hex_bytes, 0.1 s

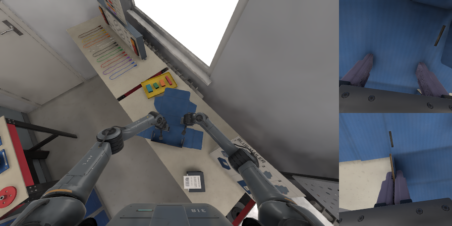R 134 889 258, 5 98 17, -98 1 18, 6. L -56 950 224, 2 100 6, -98 0 21, 86. Base. Head 0 69. Camera 966, 0 93 36, 100 0 0

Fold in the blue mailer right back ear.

8738007FA80079C804FFF7FD7FC8067FE7FF807162800800800800800
